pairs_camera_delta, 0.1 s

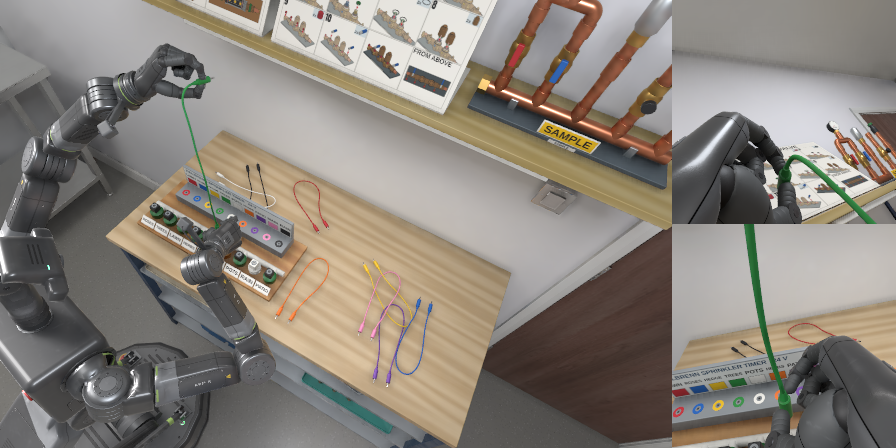R -333 8 1088, -53 -13 84, 77 -50 40, 8, tips 17 31 106, 18 63 108, 7 43 75, -10 40 67, -21 39 59. L -247 -277 750, 96 9 26, -27 55 79, 2, tips 18 -34 107, 19 -56 109, 7 -45 62, -10 -43 56, -22 -42 51. Base. Camera 2035, 10 -55 -83

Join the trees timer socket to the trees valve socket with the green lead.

R: position x=+0 y=+1 z=+1 rotation rx=-3.1 ry=-0.5 rz=-0.7 grip=-7 thumb thumb_x=+0 thumb_y=+5 thumb_z=+0 index index_x=+0 index_y=-5 index_z=+0 middle middle_x=+0 middle_y=+0 middle_z=+0 ring ring_x=+0 ring_y=+0 ring_z=+0 little little_x=+0 little_y=+0 little_z=+0 | L: position x=+0 y=+0 z=+0 grip=-2 thumb thumb_x=+1 thumb_y=-12 thumb_z=-7 index index_x=+3 index_y=+14 index_z=-10 middle middle_x=+0 middle_y=+1 middle_z=+1 ring ring_x=+0 ring_y=+1 ring_z=+0 little little_x=+0 little_y=+0 little_z=+0 | base forward=+0 left=+0 turn_left=+0.0
